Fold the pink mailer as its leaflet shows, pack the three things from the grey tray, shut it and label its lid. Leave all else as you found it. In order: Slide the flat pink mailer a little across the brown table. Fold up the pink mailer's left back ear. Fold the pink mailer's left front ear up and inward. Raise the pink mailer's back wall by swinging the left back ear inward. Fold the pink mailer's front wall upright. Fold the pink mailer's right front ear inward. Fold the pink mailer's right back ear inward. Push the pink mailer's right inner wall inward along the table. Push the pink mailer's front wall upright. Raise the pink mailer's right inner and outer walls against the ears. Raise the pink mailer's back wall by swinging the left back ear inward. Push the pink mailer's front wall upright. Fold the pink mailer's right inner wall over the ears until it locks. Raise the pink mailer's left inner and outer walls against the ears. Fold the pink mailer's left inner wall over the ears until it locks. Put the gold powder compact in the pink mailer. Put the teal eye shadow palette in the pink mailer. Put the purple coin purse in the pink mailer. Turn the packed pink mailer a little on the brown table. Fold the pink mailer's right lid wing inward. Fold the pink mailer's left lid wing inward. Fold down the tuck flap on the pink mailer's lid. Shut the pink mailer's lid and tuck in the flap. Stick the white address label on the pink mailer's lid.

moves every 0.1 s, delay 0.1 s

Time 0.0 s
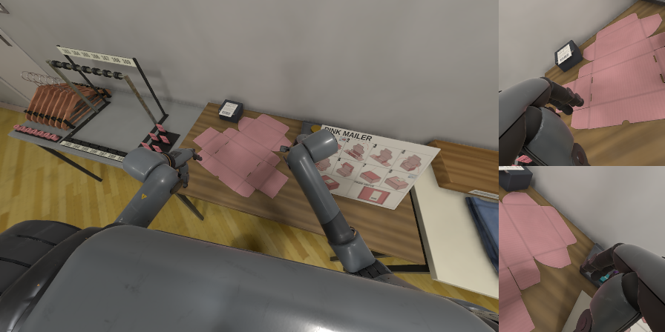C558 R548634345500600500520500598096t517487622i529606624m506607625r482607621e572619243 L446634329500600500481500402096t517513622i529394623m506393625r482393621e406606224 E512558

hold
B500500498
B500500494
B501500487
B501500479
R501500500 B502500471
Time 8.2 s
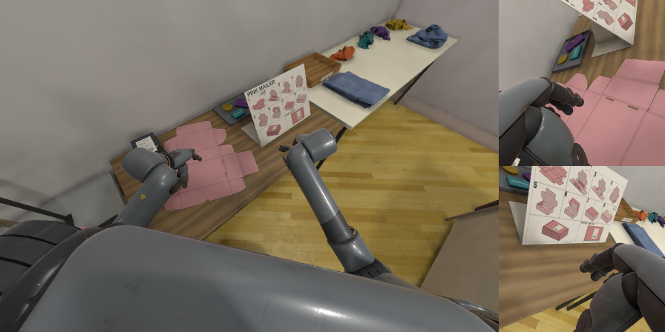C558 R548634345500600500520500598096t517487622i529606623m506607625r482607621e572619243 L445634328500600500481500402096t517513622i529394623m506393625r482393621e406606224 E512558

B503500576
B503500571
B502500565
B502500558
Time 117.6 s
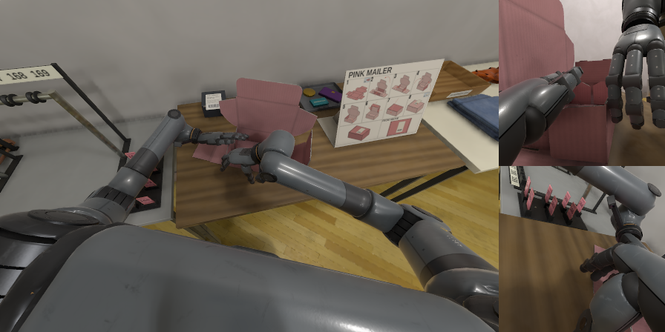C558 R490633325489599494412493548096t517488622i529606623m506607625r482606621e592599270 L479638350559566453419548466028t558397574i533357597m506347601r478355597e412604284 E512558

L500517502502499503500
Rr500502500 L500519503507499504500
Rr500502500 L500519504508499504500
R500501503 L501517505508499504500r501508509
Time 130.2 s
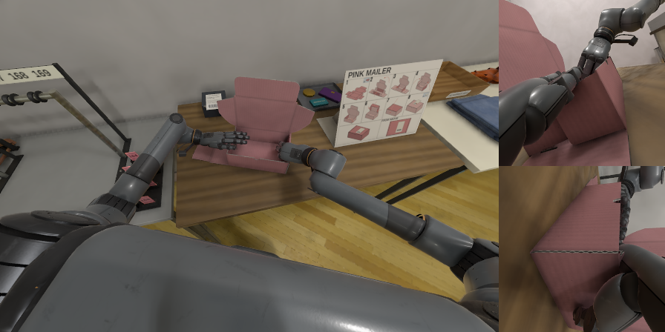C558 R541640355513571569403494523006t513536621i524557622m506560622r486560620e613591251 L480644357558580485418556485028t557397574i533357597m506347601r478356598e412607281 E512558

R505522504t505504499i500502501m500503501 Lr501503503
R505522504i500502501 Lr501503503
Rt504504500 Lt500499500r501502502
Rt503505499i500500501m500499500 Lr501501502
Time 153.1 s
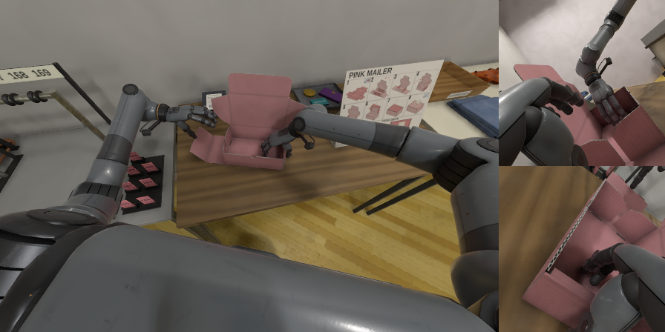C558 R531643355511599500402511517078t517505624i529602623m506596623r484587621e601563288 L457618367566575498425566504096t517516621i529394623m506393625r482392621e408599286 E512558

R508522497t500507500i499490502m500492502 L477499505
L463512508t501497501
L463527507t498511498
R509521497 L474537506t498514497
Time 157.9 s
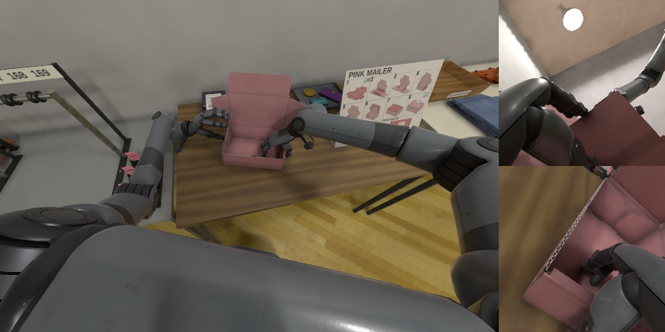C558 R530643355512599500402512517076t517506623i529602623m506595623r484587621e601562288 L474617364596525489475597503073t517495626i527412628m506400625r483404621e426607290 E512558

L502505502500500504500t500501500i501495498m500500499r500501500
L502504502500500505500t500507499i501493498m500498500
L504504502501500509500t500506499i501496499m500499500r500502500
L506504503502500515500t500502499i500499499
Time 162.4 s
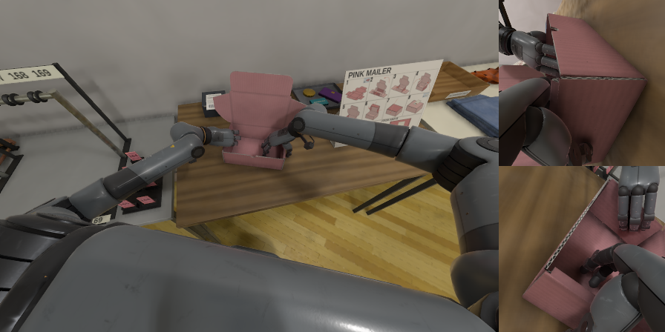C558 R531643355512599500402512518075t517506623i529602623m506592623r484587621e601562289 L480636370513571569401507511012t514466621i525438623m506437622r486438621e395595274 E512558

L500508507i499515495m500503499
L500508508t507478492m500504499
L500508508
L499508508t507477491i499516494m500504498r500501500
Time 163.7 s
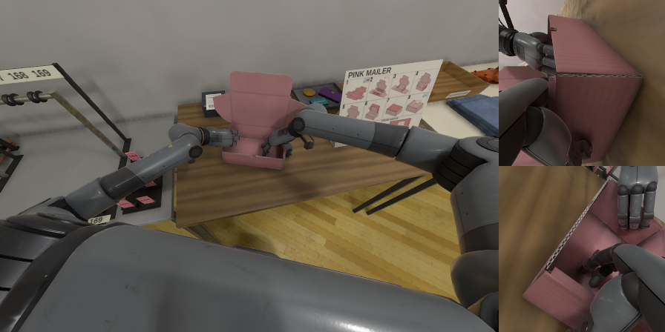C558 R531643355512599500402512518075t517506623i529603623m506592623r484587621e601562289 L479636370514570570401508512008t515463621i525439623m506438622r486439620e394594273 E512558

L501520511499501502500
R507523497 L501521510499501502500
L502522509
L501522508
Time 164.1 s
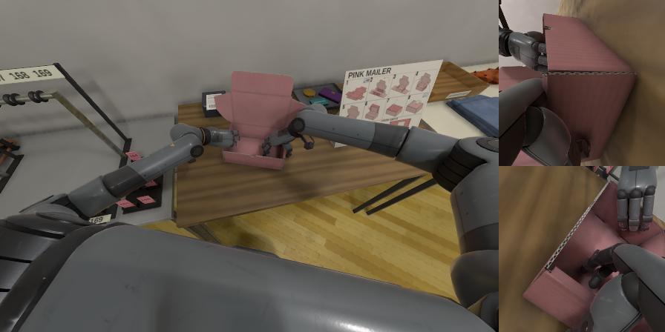C558 R531643355512599500402512518075t517505623i529603623m506590623r484587621e601563290 L479638372514569571401506514004t513461620i524443622m506440622r486439620e395594276 E512558

Lt507479491
L499522506498500501500
hold
L499521505
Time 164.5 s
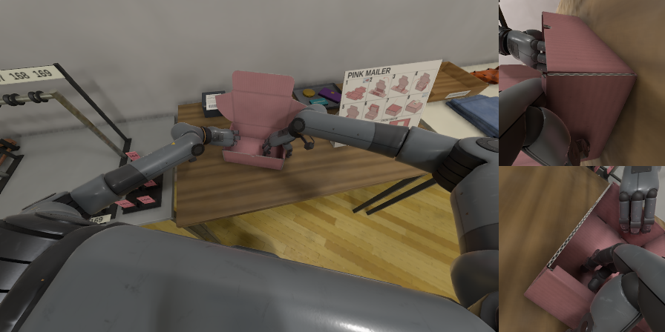C558 R531643355512599500402512518073t517505623i529605622m506586623r484587621e601563290 L479638373514569570401506514004t513461620i524443622m506440622r486439620e395594277 E512558

hold
hold
L499522505
Lt506485494i499508497m500499500r500502500
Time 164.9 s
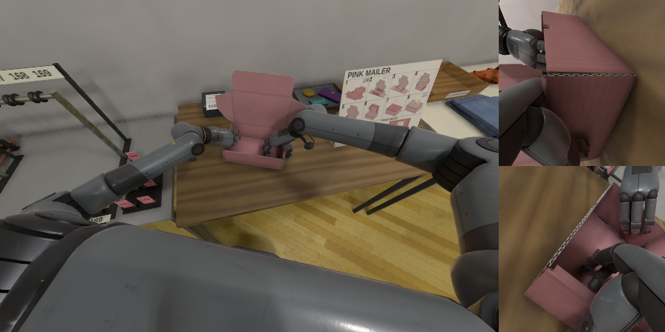C558 R531643355512599500402512518073t517505623i529605622m506586623r484587621e600563290 L479638373514570570401506514004t513461620i525443622m506440622r486439620e395594277 E512558

L499523504t506490497i500505499m500498501r500501500
Lt506494499i500503500m500497501
L499522504t505496500i500502500
L498521505t504497500i500501500m500497501
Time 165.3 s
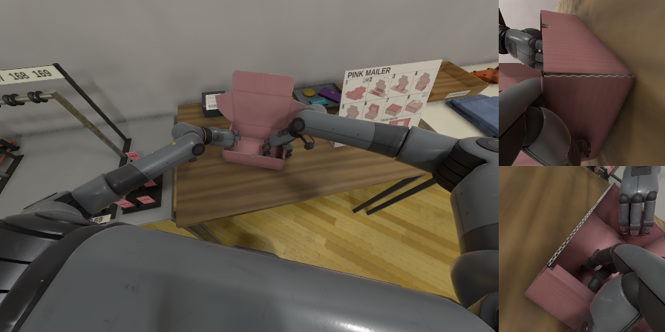C558 R531643355512599500402512518073t517505623i529605622m506586623r484587621e600563290 L479639373514571569401506514006t514463621i525442623m506438623r486438621e395594277 E512558

Lt503495499i500503499m500501500r500501500
Li500503500m500501501
L498519505t502496499i500502500
hold
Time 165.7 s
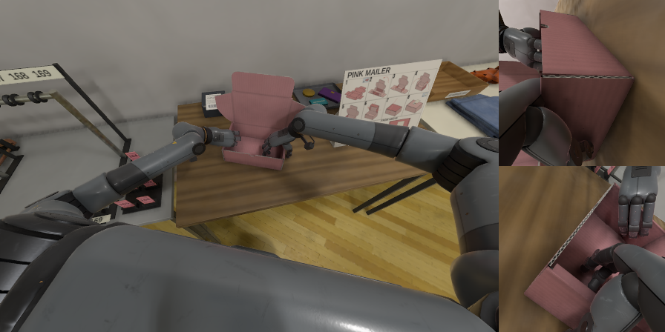C558 R531643355512599500402512517073t517505623i529605622m506586623r484587621e600563290 L480640373513572568401505514008t516464622i524442623m506437623r486439621e395594278 E512558

Lt502496500m500501500
hold
hold
L497519505i500502500
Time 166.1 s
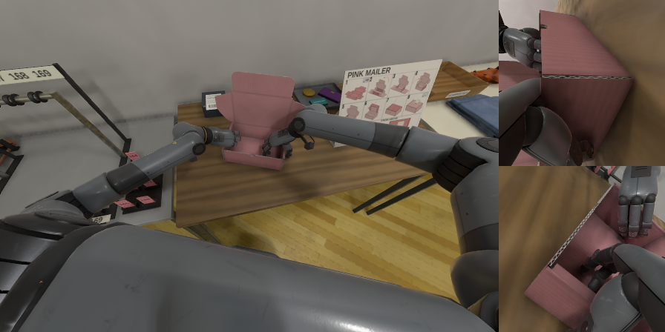C558 R531643355512599500402512517073t517505623i529605622m506586623r484587621e600563289 L480640373514572568401505514008t516465622i524442624m506438624r486439621e395594278 E512558

Lt502487496i499507498m500503499r500502500
Lt504477490i499513495m500506498r500503499
L497520505t505471486i499516493m500508497r500504499
Lr500505498
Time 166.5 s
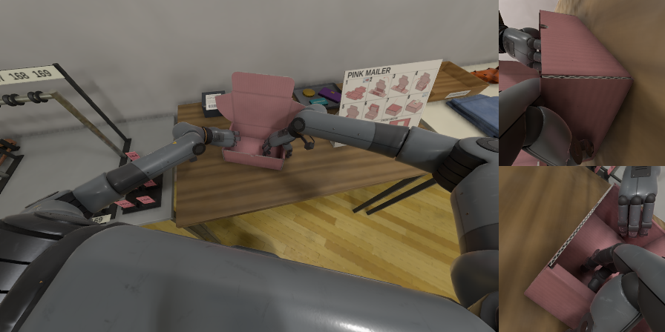C558 R531643355512599500402512517073t517505623i529605622m506586623r484587621e600563289 L480640373513572568401505514005t516463622i524443624m506440623r486439621e395594278 E512558

Lt505471486i499517492m500506497
hold
Lr500504499
Li499517493
hold
R505520500
R505506500 L498516506503503500500
R505488500 L499512508503505500500
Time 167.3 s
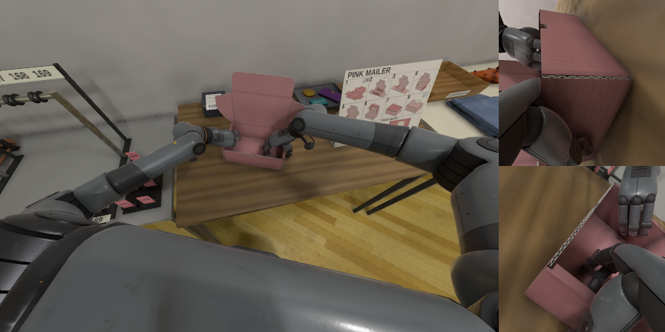C558 R531643355513599499402513518073t517505623i529605622m506587623r484587621e600562289 L480640373513572568401505514004t515463622i524444624m506441623r486440621e395594278 E512558

R503468501t500497501i499492502m500503501r500504500 L500508509503507499500
R501453501t500496500i499494501m500502500e508471498 L500505507503507499500
R507457493500502499500e515474490 L499504504
R508476492500503501500e513484490
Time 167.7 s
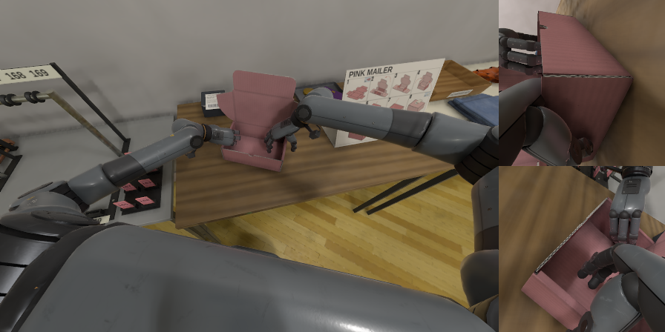C558 R533628352518598498403518517072t517503624i528593625m506591625r484590621e603555287 L480640372518572566403504522004t516462622i524443624m506441623r486440621e394590279 E512558

R505494495e506495495
hold
hold
hold
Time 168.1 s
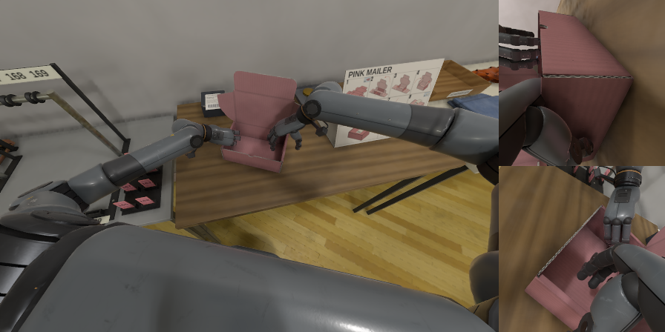C558 R535624350517599497403517520073t517502623i528592625m506591625r483591621e607551284 L480640372519572567403504522004t516462622i524443624m506441623r486440621e394589280 E512558

hold
R500500501 L500500501500500500500
hold
L500501501
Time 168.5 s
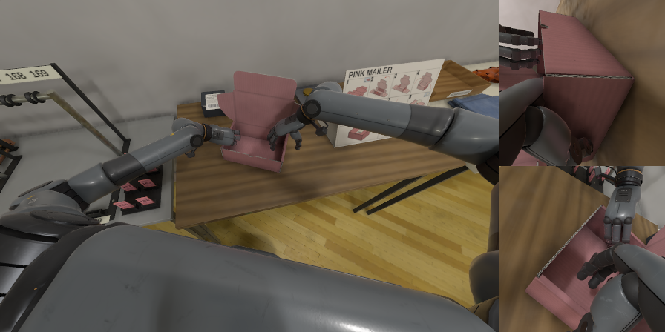C558 R534624350517599497403517520073t517502623i528592625m506591625r483591621e606551284 L480639372518573566403504522004t516462622i524443624m506441623r486440621e394589280 E512558

hold
hold
R500493498500501501500 L499501499502500498500
R502485495499502502500 L498502499504500498500
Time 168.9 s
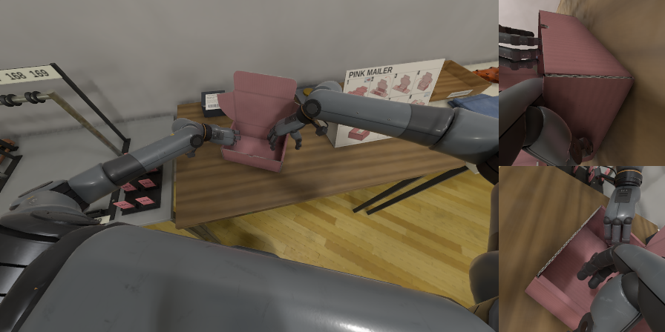C558 R534624350517599497403517520073t517502623i528592625m506591625r483591621e607551284 L480639372518572566403504522004t516462622i524443624m506441623r486440621e394589280 E512558

R514483482500506504500
R526486468502509506500 L498503500502500499500
R534488461503511507500 L497503500501496499500
R534489460502510507500 L496503501502491500500
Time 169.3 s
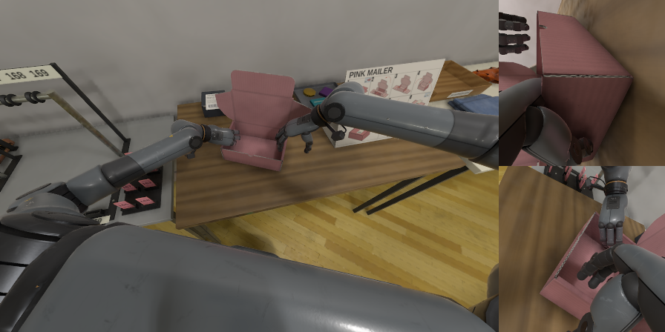C558 R542617340510600498405510530073t517502623i528592625m506591625r483591621e615547274 L480639373519571568402506521004t516462622i524443624m506441623r486440621e393589278 E512558

R530490465502509507500 L496503502502488500500
R524491471501508506500 L494503502502487499500
R514495483500505503500 L495503503502487499500
R505499494 L496502503501487500500
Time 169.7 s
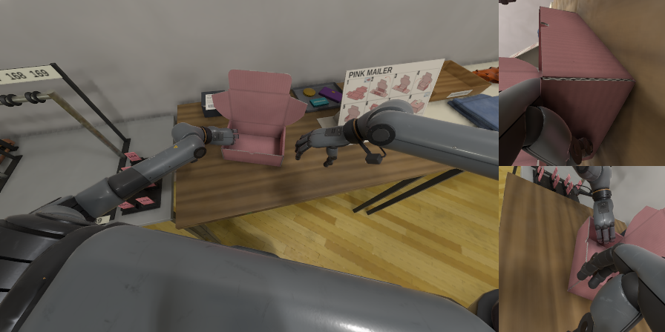C558 R554612326500600501409500542073t517502623i528592625m506591625r483591621e626541251 L477639373507571570400506504004t515462622i524444624m506441623r486439621e396596273 E512558

L496503504501486500500
L495502504502486500500
R500501501500500500500 L494501503502486500500
L495501503502486500500
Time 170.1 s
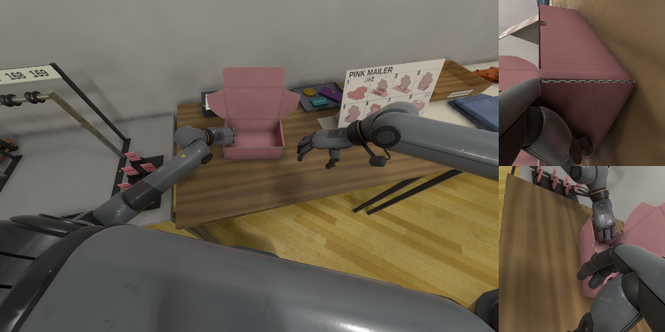C558 R554612326500600500409500542073t517502623i528592625m506591625r483591621e627540248 L475640374494571570401506485004t515463622i524444624m506441623r486439621e403606266 E512558

L495502503502486500500
L495502503502487500500
R500500500 L495502503501487500500
L495502504501486501500
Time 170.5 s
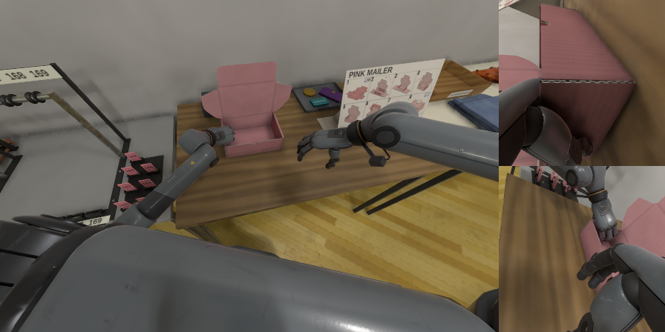C558 R554612326500600500409500542073t517502623i528592625m506591625r483591621e627540248 L472640375481571568406506467004t515463622i524444624m506441623r486439621e413613261 E512558

L495502504502486501500
L495502503502486501500
L495502503501486500500r501506498
L495502504501487500500
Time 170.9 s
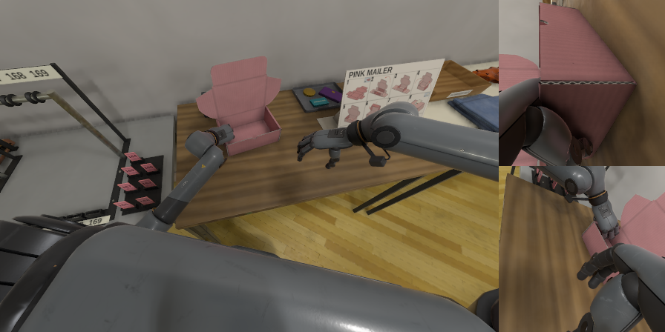C558 R554612326500600500409500542073t517502623i528592625m506591625r483591621e627540248 L469640376468571563414506450004t515463622i524444624m506441623r486439621e423618258 E512558

L497501503501492501500
hold
hold
L501501502502495501500
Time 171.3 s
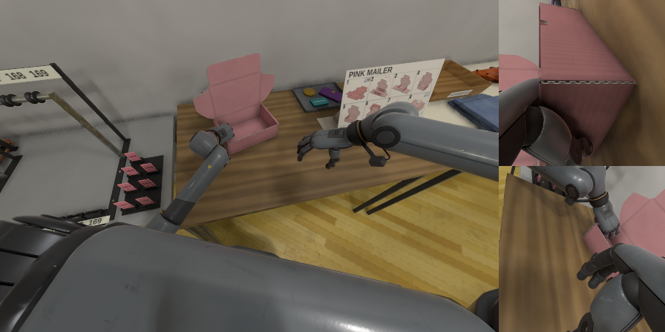C558 R554612326500600500409500542073t517502623i528592625m506591625r483591621e627540248 L468640377463571560419506442004t515463622i524444624m506441623r486439621e430620256 E512558

L502502503502491501500
L504502504501490500500e518503502
L504502503501490501500e509501506
Re499497501 L504502503501489501500e504500508
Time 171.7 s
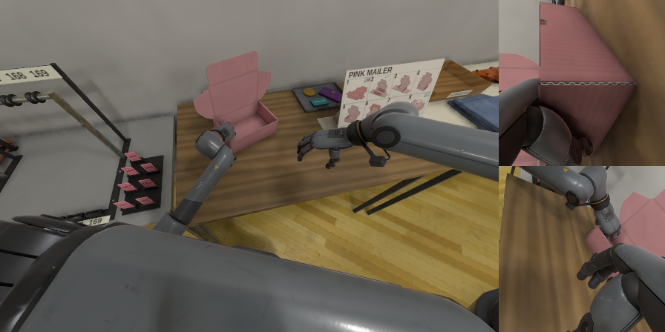C558 R554612326500600500409500542073t517502623i528592625m506591625r483591621e626540248 L469640377457571555425506434004t515463622i524444624m506441623r486439621e435621257 E512558

L503502503501490501500e503499509
hold
L501501501501497501500
hold
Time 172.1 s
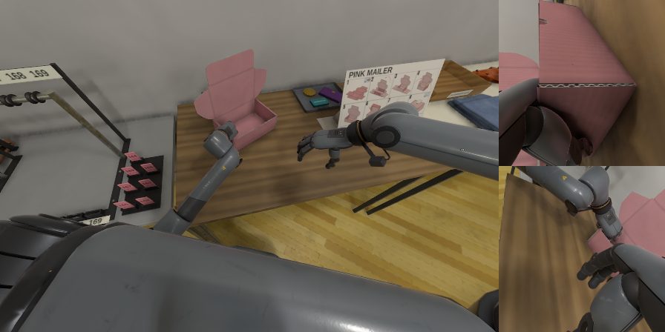C558 R554612326500600500409500542073t517502623i528592625m506591625r483591621e626539249 L470640378451571551432506427004t515463622i524444624m506441623r486439621e436621260 E512558

L500501501
hold
Lt505478491i499512495m500505498r500505498
L500500501t502492498i500504499m500502500r500502499
L500498501t500501500i500499500m500499500r500499500
Lt500501500r500498500
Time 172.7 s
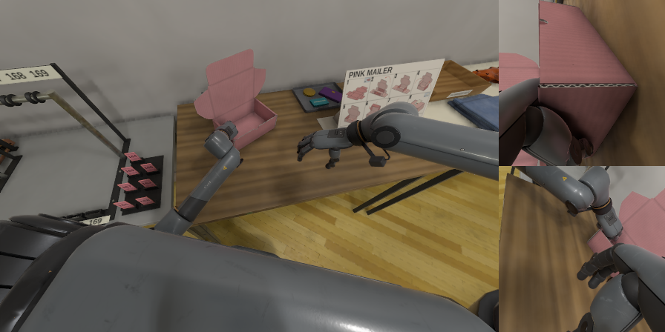C558 R554612326500600500409500542073t517502623i528592625m506591625r483591621e626539249 L470640378450571550433506426005t515464623i524444624m506441623r486438621e436621260 E512558

L499498500501500500500t500501500i500498500m500498500r500498500
L499498500t500501500i500498500m500497500r500497500
L501495499t500506499i501493500m500494500r500495500
L506483492501501503500t501507500i501492500m500494501r500497500
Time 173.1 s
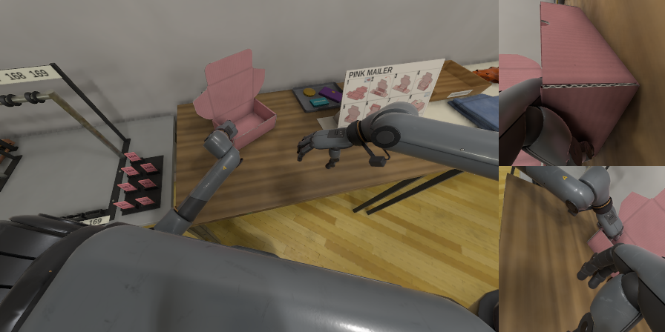C558 R554612326500600500409500542073t517502623i528592625m506591625r483591621e626539248 L470639378450570551433506426010t515466623i525441624m506438623r486436621e436621260 E512558

L512470485502503506500m500496501
L511462479502504507500t502503501m500499501
L504460475500505506500
L484471473494506500500
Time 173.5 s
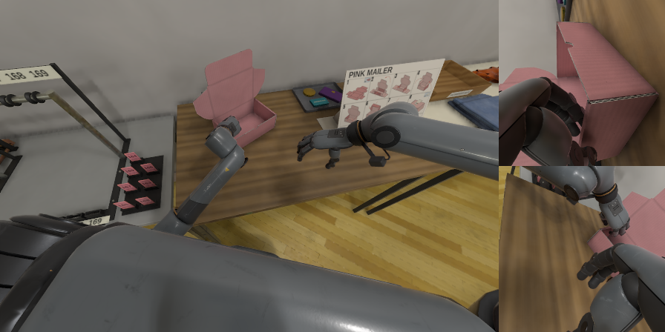C558 R554612326500600500409500542073t517502623i528592625m506591625r483591621e626539248 L474626371448565555429503429023t516473623i525434624m506433624r486433621e436621259 E512558

L465484473488507493500
L455491474485507490500
L454492475485507489500
L455492475485507489500
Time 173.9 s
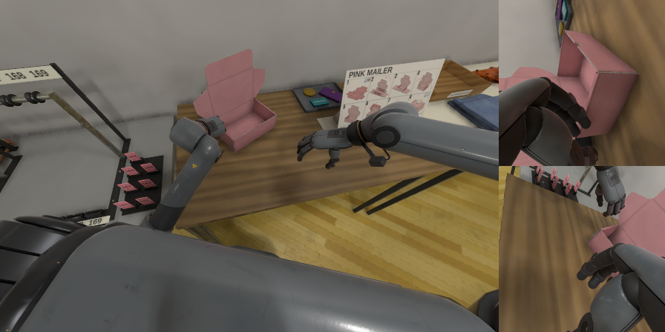C558 R554612326500600500409500542073t517502623i528592625m506591625r483591621e627539248 L460619360460578548422499437023t517473623i525433624m506433624r486433621e427620253 E512558

L456492474485507489500
L456493475485507490500
L455493475485506490500
L458493477486506490500e489495496
